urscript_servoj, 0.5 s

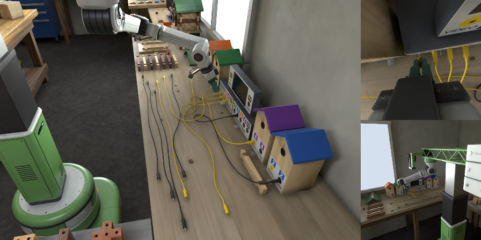R joints -75 71 106 93 -58 -53 -28, 828 176 51, 42 -1 -91, 0 -100 1, 11. Torso joints 527. Base. Camera 422 -940 712, 15 79 -60, 98 -19 0
servoj([-1.3021, 1.2414, 1.8430, 1.6169, -1.0174, -0.9336, -0.4965])
rq_move(226)
set_torso([0.527])
set_base([0.000, 0.000, 0.0000])

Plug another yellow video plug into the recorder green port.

servoj([-1.2452, 1.2442, 1.8279, 1.5392, -1.0481, -0.9158, -0.4716])
rq_move(254)
set_base([0.000, 0.000, 0.0006])
